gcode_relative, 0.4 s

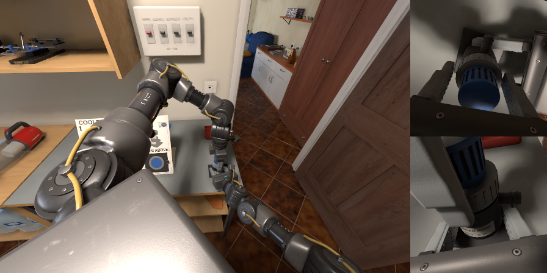R 475 342 23, 41 83 -37, 90 -45 0, 57. L 476 344 76, 0 0 -100, -61 -79 0, 68. Base. Head 46 42. Camera 109 60 665, 52 53 -67, 71 -70 0

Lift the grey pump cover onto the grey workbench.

T1 G91 G1 X0.0 Y0.0 Z0.0 A0.0 B0.0 C0.0 S47.2
T2 G91 G1 X0.1 Y0.4 Z-0.8 A0.0 B0.0 C-0.2 S28.0
